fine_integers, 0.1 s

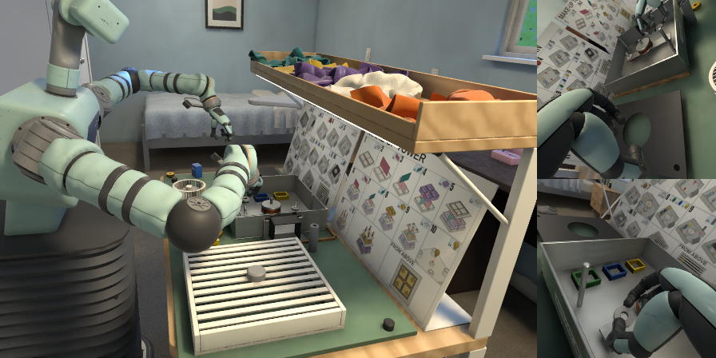R 513 -35 70, -21 35 -92, 86 50 0, 10, tips 15 23 91, 15 53 92, 5 38 53. L 499 285 145, 1 0 -100, -64 77 0, 19, tips 14 -17 90, 14 -61 92, 5 -36 62. Base. Camera 297 -978 521, 27 89 -37, 96 -27 4
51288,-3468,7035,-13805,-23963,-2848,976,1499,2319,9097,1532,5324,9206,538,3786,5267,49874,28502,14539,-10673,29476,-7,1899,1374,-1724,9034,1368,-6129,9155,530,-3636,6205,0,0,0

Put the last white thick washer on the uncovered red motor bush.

51173,-3491,5937,-13799,-23965,-2869,0,1402,2571,8894,1524,4924,9009,538,3736,5467,49850,28508,14546,-10671,29472,-4,1937,1378,-1717,9034,1332,-6129,9155,532,-3654,6178,2,11,2
